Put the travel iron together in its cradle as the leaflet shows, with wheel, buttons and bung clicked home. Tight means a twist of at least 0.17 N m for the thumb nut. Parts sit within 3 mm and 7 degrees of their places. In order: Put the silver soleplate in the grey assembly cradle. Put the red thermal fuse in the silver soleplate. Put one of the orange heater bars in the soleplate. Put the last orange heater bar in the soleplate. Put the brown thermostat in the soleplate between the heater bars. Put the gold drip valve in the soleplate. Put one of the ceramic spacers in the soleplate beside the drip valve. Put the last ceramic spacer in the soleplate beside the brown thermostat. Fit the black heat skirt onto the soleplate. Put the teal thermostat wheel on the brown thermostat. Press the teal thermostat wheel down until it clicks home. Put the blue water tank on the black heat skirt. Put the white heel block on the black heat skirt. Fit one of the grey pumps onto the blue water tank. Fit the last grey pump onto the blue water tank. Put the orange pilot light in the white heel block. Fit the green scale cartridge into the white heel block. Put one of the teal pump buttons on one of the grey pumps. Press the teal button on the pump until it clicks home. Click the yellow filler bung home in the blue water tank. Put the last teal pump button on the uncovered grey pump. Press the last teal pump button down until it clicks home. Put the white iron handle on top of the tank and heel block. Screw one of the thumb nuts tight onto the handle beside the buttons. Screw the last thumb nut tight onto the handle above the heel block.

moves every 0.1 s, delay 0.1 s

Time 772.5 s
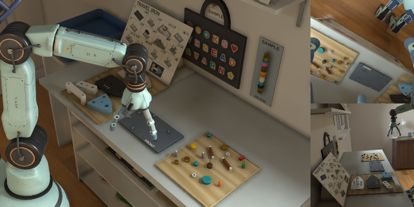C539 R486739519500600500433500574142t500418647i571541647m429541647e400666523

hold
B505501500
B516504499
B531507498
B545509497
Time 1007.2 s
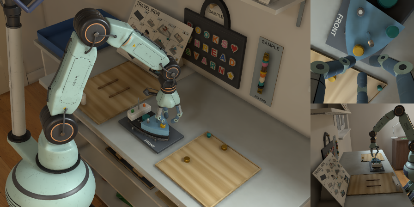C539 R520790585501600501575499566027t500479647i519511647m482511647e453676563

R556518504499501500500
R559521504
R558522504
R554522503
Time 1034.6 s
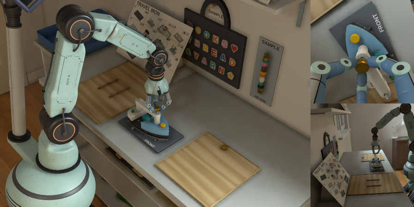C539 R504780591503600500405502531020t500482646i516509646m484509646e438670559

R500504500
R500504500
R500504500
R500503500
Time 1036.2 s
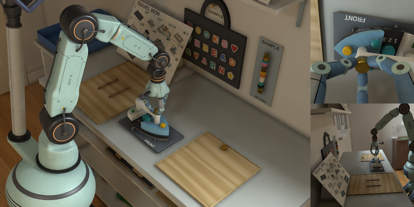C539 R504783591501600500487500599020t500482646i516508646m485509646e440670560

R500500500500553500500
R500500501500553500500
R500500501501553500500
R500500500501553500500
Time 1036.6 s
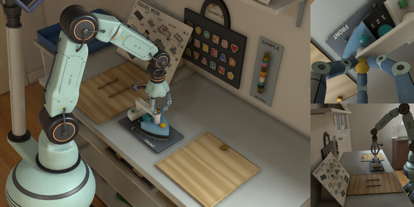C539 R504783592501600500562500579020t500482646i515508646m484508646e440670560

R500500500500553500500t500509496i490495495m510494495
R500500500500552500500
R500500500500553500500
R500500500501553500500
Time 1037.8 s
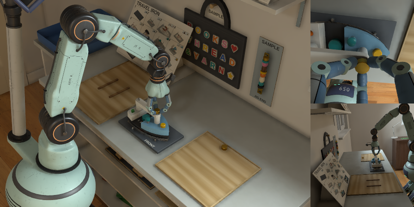C539 R504783591500600500500500400020t500482645i515509646m484509646e440670560

R500500501500553500500
R500500501500552499500
R500500500500550499500
R500499500500531500500
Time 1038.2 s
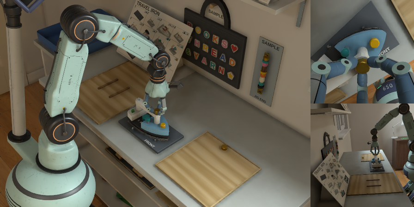C539 R504783592501600500437501423020t500483645i516509646m484509646e440670560

R500499500500512500500
R500500500
hold
Rt500506497i491496496m508495496
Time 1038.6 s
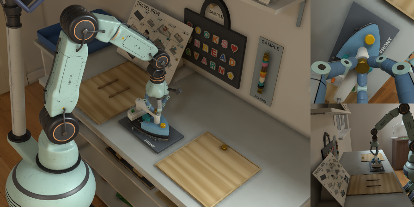C539 R504783591501600500423501436020t500483645i516509646m484509646e440670560

R500500500500498500500t500502499i497499499m503498499
R500500500500497500500t500499500i501501500m499500500
R500499500500494500500t500497500i503501500m497501500
R500499500500488500500i502501500m498501500
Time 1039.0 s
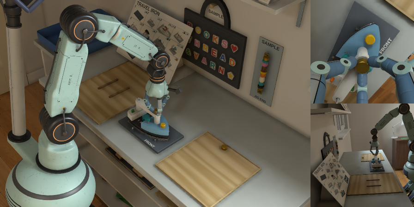C539 R504783591501600500426501432024t500481646i517510646m483510646e440670560

R500500500500471500500
R500500500500455500500i501501500m499501500
R500500500500447500500t500499501i501501500m499501500
R500500500500446500500t500498501i501501500m499501500
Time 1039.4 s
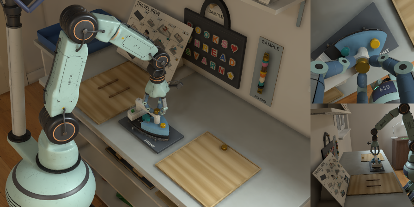C539 R504783592501600500486501401027t500479646i519511646m481511646e440670560

R500500500500446500500
R500500500500445500500m499500500
R500500500500446500500
R500500500500446500500
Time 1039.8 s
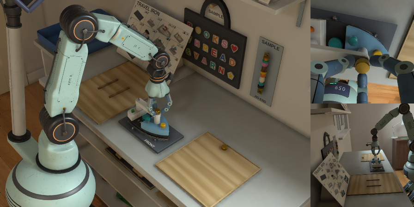C539 R504783592501600501554500416029t500477646i519511646m480511646e440670560

R500500500500445500500
R500500500500445500500
R500500500500446500500
R500500500499446500500
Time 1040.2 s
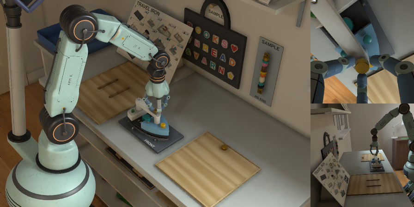C539 R504783592501600501600499492029t500477646i519511646m480511646e440670560

R500500500499445500500
R500500500500445500500
R500500500500446500500
R500500500500447500500
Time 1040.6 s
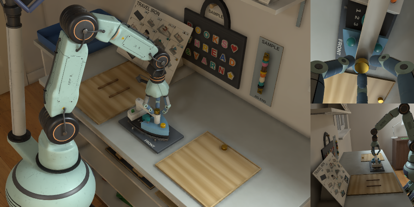C539 R504783592501600500574499567029t500477646i519511646m480511646e440670560

R500500500500446500500
R500500500499445500500
R500500500499446500500
R500500500500446500500
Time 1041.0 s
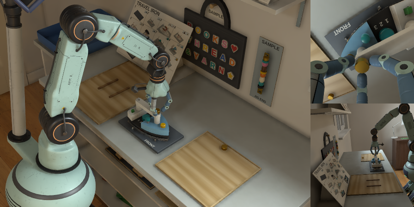C539 R504783592501600500503500600029t500477646i519511646m480511646e440670560

R500500500500446500500
R500500500500445500500
R500500500500446500500
R500500500500445500500
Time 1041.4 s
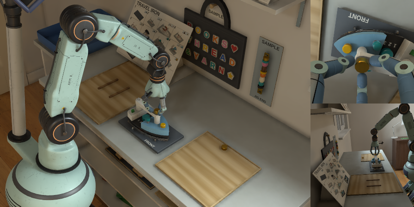C539 R504783592501600500436500577029t500477646i519511646m480511646e440670560

R500500500500446500500
R500500500500446500500
R500500500500446500500
R500500500500450499500
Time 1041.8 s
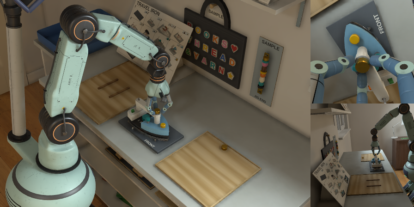C539 R504783592500600501400500497029t500477646i519511646m480511646e440670560

R500500500500467499500
hold
hold
hold
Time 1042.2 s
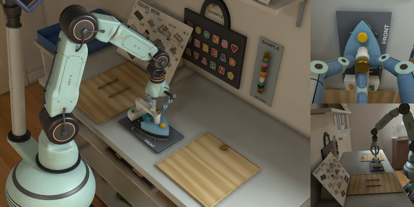C539 R504783592501600501402501478029t500477646i519511646m480511646e440670560

R500501500500502500500t500505500i496498500m504498500
R500501499500503501500
R500501499500505501500t500505500i496498500
R500501500500510500500t500499500i498499500m504498500
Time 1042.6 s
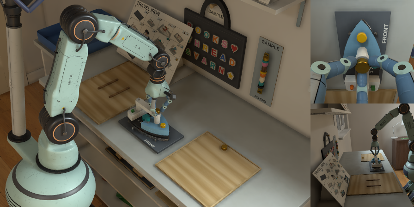C539 R504783591500600501401500483023t500481647i517510647m483510647e440670560

R500500500500528500500t500502499i497498499m502499499
R500500500500545500500t500506498i493496497m506496497
R500500500500552500500t500510496i489494494m509493494
R500500500500555500500t500510496i488494494m510492494
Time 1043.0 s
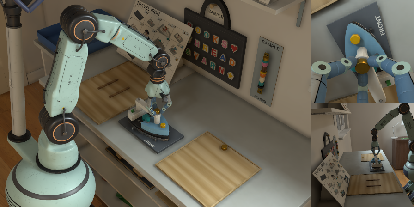C539 R504783591501600501408500539020t500482647i516509646m484510646e440670560

R500500500500556500500
R500500500500554500500
R500500500500554500500m509492495
R500500500500555500500
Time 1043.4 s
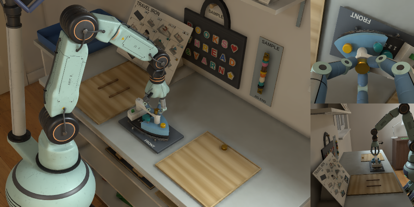C539 R504783591501600500476500597020t500482646i516509646m485510646e440670560

R500500500500556500500
R501500500501554500500
R501500500501554500500
R500499500500554500500
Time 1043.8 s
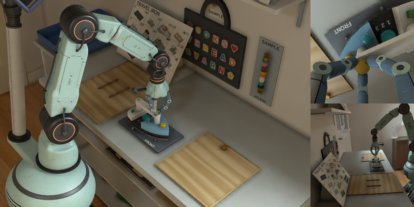C539 R504783591501600501545499589020t500482646i516509646m485510646e440670560

R500500500500555500500
R501500500500555500500i489496495m509491495
R500499500501554500500
R500500500501554500500
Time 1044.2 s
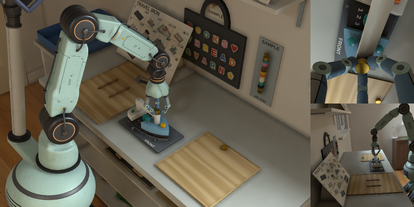C539 R504783591501600500596499528020t500482646i515509646m484509646e440670560

R500500500500555500500
R500500500500554500500
R500500500500555500500
R500500500500556500500
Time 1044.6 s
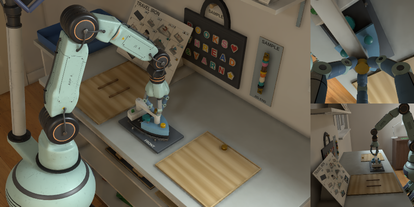C539 R504783592501600500586500449020t500482646i515509646m484509646e440670560

R500500500500555500500
R500500500500554500500
R500500500500554500500
R500500500500555500500
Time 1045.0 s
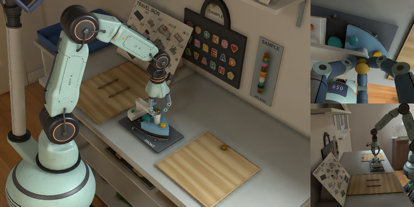C539 R504783592500600500511500401020t500483646i515509646m484509646e441671560

R500500500500555499500
R500500500500554499500
R500499500500555500500
R500500500500552500500
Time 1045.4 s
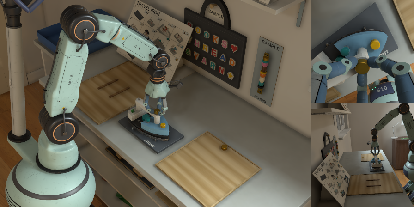C539 R504783591500600500443500418020t500482646i515509646m484509646e441670560

R500500500500532500500
R500499500500511500500m509490494
hold
hold
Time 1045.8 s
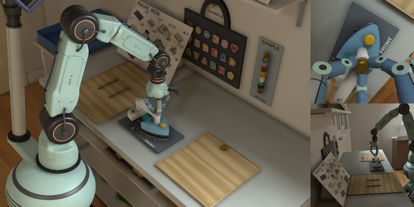C539 R504783591500600500422500437020t500483646i515509646m484509646e441670560

R500500500500499500500t500507497i492496496m507493496
R499500500500497500500t500502499i497499499m503498499
R499499500500494500500t500499500i501500500m499501500
R500499500500488500500t500497500i503502500m497502500
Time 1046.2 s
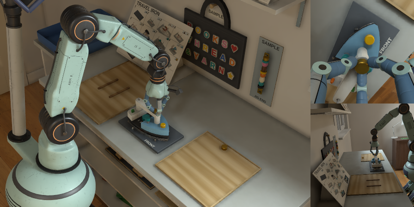C539 R504783591500600500425500434022t500481647i516510646m483509647e440670560

R500499500500471500500t500497500i503502500m497502500
R500500500500454500500
R500500500500447500500t500498500
R500500500500446500500i501500500
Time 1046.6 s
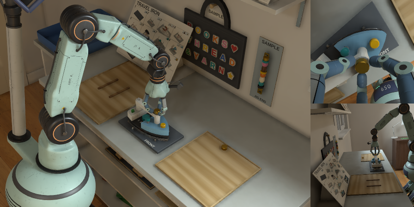C539 R504783591500600500485500401029t500478647i518512647m480511647e440670560

R500500500500446500500i501500500
R500500500500446500500i501500500
R500500500500445500500i501500500
R500500500500445500500
